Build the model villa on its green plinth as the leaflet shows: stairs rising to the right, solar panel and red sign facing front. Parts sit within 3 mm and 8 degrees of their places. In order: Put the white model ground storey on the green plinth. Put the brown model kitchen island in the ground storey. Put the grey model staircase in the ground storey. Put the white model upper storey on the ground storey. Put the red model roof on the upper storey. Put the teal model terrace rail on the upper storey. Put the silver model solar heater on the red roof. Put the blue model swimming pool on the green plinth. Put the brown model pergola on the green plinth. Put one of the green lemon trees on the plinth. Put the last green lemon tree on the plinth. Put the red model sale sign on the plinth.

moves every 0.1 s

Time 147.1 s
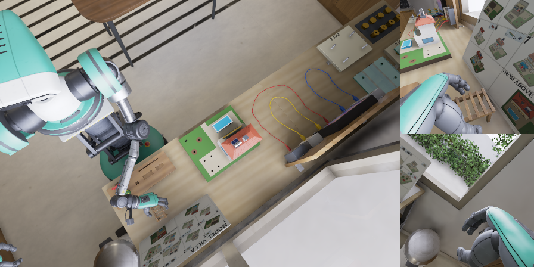C575 R336728200509598483556481419032t515523624i523570625m507571625r490540566l478539559e252694280 L450800233523586455412499453070t515496624i524410625m506411625r490460566l479461559e427764327

Lm500505500
Lt500495500i500505500m500505500
Lt500495500i500505500m500505500
Li500505500m500505500
Lt500496500i500505500m500505500
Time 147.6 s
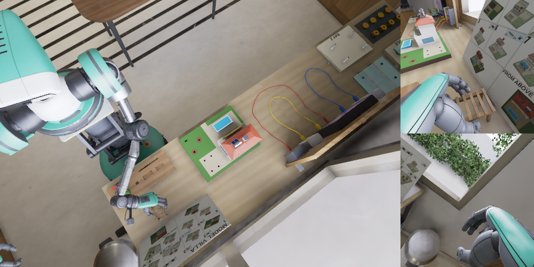C575 R336728200509598483556481419032t515523624i523570625m507571625r490540566l478539559e252694280 L450800233523586455412499453055t515489624i524418625m506418625r490460566l479461559e427764327

Lt500496500i500505500m500505500
Lt500496500i500505500m500505500
Lt500501500i500501500m500505500
Lt501500500m500501500
Lt500493499i499503499m500502499
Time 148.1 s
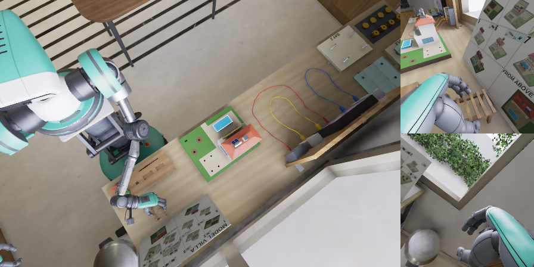C575 R336728200509598483556481419032t515523624i523570625m507571625r490540566l478539559e252694280 L450800233523586455412499453050t515488624i524422625m506424626r490460566l479461559e427764327

Lt501485498i499507499m500504498r500500497l501500498
Lt501481497i499509499m500508498
Lr500500497l501500497
Lt501482498i500510499m499509498r500500497l501500497
hold
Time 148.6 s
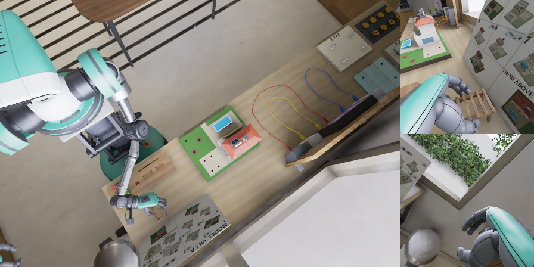C575 R336728200509598483556481419032t515523624i523570625m507571625r490540566l478539559e252694280 L450800233523586455412499453046t515485624i524423625m507424625r490460562l479461556e427764327

Lr500500497l500500498
Lm500509498r500500497l500500498
hold
L501497500r500499497l500499498
L502490501e508496499
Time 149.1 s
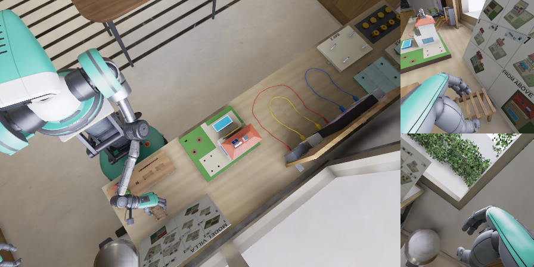C575 R336728200509598483556481419032t515523624i523570625m507571625r490540566l478539559e252694280 L450799233523586455412499453046t515485624i524424625m507424625r490459558l479460553e428764327

L506484505e515495502
L514483513e520499509
L523485521501499501500i499508499r499499499l500499499
L532487529501498501500
L537488534500498501500
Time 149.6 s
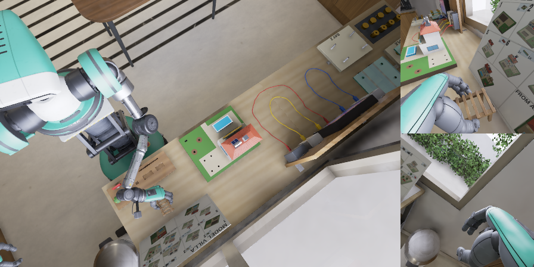C575 R336728200509598483556481419032t515523624i523570625m507571625r490540566l478539559e252694280 L460791242523587456412499452046t515485624i524424625m507424625r490458556l478459551e437764333

L539491536500498500500
L540492536500498500500
L540493536500498500500
L540494536500498500500
L539495536501497500500
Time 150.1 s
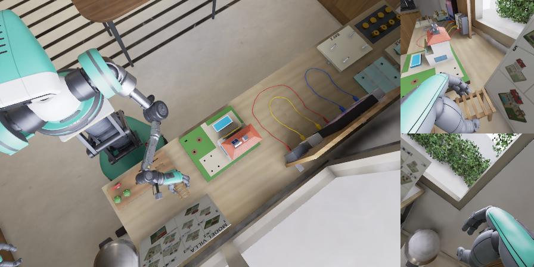C575 R336728200509598483556481419032t515523624i523570625m507571625r490540566l478539559e252694280 L481788261524587456414498449046t515485624i524424625m507424625r490458556l478459551e449767350

L540495536501497501500
L540496535e517495532
L541497536500498500500e517493533
L541497536500497500500e515492532
L540498536500497500500e512492530
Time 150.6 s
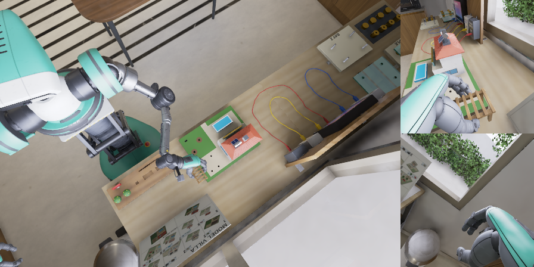C575 R337728200509598483556481419032t515523624i523570625m507571625r490540566l478539559e252694280 L502786279525587458416497445046t515485624i524424625m507424625r490458556l478459551e457765366

L539498534500498500500e511492529
L537500532501498500500e509492526
L531503527e506493521
L522507520500498500500e503495516
R500500500 L511512510500499500500
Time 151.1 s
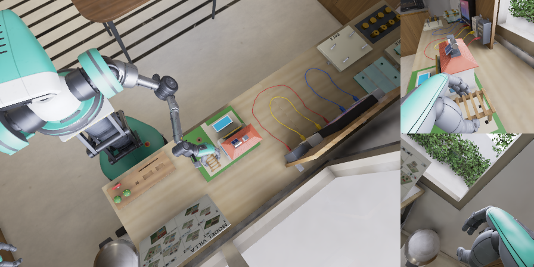C575 R337727200509598483556481419032t515523624i523570625m507571625r490540566l478539559e252694280 L518788292526587459418497443046t515485624i524424625m507424625r490458556l478459551e461761378

L503513503
L500508499
hold
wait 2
L499500501
L499501501501500501500
